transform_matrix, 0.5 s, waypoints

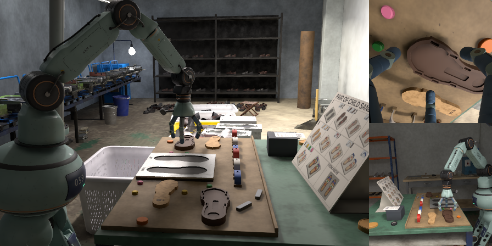R 400 364 919, 1 0 -100, 3 100 0, 99, tips 0 -58 147, 50 29 147, -50 29 147. Base. Camera 593 -1130 1299, -12 97 -21, 99 12 -1
matrix: -1.000 0.028 0.006 0.400 0.028 1.000 0.000 0.364 -0.006 0.000 -1.000 0.919; gripper: 0.099; thumb: 0.000 -0.058 0.147; index: 0.050 0.029 0.147; middle: -0.050 0.029 0.147
base: 0.000 0.000 0.000

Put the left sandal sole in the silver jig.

matrix: -1.000 0.028 0.001 0.402 0.028 1.000 0.007 0.364 -0.001 0.007 -1.000 0.893; gripper: 0.100
